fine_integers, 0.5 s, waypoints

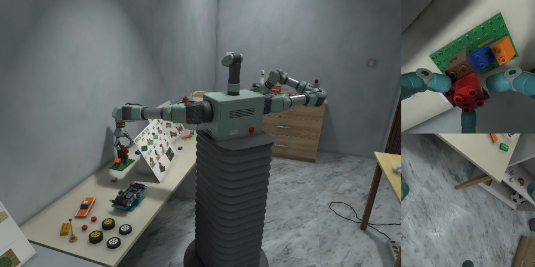R 347 -380 393, 51 30 -81, 70 -69 19, 142, tips 0 -82 147, 71 41 147, -71 41 147. L 565 487 115, -2 1 -100, -70 71 3, 43, tips 0 30 132, 25 -14 132, -25 -14 132. Base. Camera -1188 788 901, 83 -41 -37, -44 -90 2
34681,-38049,39292,-26693,-12007,-9516,14210,0,-8184,14667,7071,4081,14674,-7074,4082,14672,56526,48687,11468,11833,-28909,-343,4258,0,3018,13227,2546,-1406,13216,-2510,-1370,13200,0,0,0

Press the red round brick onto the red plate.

34765,-38119,39224,-26696,-12004,-9511,14210,0,-8180,14669,7068,4079,14675,-7068,4079,14675,56384,48779,14352,11833,-28914,-340,4844,0,3254,13366,2934,-1693,13473,-2935,-1694,13511,-12,13,3
